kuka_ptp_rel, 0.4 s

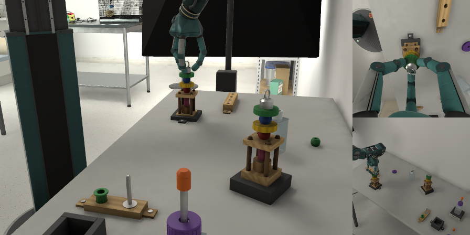R joints -43 49 31 21 -114 32, 402 346 163, -1 1 -100, 97 23 0, 29, tips 0 -23 153, 20 12 153, -20 11 153. Torso joints 837. Base. Camera 1336 -190 372, -83 44 -33, 47 88 -1

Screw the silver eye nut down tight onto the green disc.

PTP_REL {A1 0.05, A2 -0.88, A3 1.95, A4 0.63, A5 -0.48, A6 1.49}
GRIP(6.8)
SET_thumb({thumb_x 0.0, thumb_y 7.6, thumb_z 0.0})
SET_index({index_x -7.3, index_y -3.7, index_z 0.0})
SET_middle({middle_x 6.7, middle_y -4.4, middle_z 0.2})
